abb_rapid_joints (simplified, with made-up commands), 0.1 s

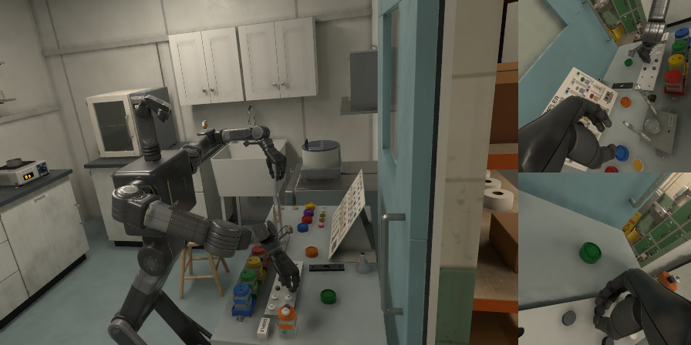R joints 74 8 -110 84 44 -89 129, 471 -32 32, 0 0 -100, 77 -64 0, 13, tips 15 30 124, 24 57 126, 6 58 126, -10 40 66, -22 39 59. L joints 69 99 -63 113 112 -62 -29, 351 415 303, 0 0 -100, -77 64 0, 27, tips 15 -26 125, 24 -67 125, 6 -68 125, -10 -40 66, -21 -39 60. Torso joints 369. Base. Camera 704 -1139 867, -25 91 -32, 97 23 -10
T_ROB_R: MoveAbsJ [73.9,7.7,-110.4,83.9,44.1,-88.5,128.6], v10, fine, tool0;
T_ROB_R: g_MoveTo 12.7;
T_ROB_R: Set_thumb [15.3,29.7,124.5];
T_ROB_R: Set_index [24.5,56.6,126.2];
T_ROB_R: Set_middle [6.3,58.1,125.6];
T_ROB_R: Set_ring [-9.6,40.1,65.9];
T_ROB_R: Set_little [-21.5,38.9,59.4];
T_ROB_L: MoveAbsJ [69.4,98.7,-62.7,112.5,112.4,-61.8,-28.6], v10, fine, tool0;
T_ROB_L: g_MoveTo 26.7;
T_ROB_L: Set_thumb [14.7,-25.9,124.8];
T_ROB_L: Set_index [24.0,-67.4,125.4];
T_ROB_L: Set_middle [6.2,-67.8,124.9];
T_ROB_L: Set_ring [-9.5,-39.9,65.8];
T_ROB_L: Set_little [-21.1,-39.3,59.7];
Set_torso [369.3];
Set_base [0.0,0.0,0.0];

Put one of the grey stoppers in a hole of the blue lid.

T_ROB_R: MoveAbsJ [73.8,7.7,-110.4,83.8,44.1,-88.4,128.6], v10, fine, tool0;
T_ROB_R: g_MoveTo 0.0;
T_ROB_R: Set_thumb [15.2,32.4,124.3];
T_ROB_R: Set_index [23.4,54.2,124.7];
T_ROB_R: Set_middle [6.3,56.6,124.6];
T_ROB_R: Set_ring [-9.6,40.2,65.7];
T_ROB_R: Set_little [-21.0,38.8,59.4];
T_ROB_L: g_MoveTo 27.0;
T_ROB_L: Set_thumb [14.8,-25.9,124.8];
T_ROB_L: Set_middle [6.2,-67.9,124.9];
T_ROB_L: Set_ring [-9.6,-39.8,65.7];
T_ROB_L: Set_little [-20.9,-39.4,59.8];
Set_base [0.0,-0.1,0.0];
